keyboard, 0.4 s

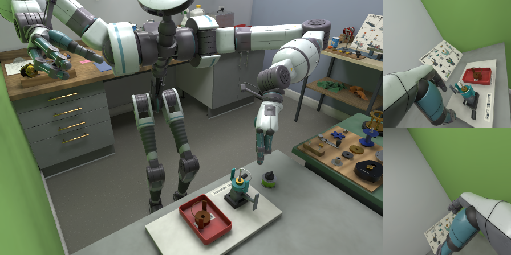R -263 217 624, 89 38 -26, -20 -19 -96, 119, tips 21 -14 152, 30 130 154, 6 130 155. L 220 552 698, -6 98 -18, 16 19 97, 37, tips 21 -19 154, 21 -98 155, 9 -54 93. Base. Camera 735, 0 54 84, 100 0 0

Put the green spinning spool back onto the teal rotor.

L> d31 f33 w28 k4 q28 j12 z6
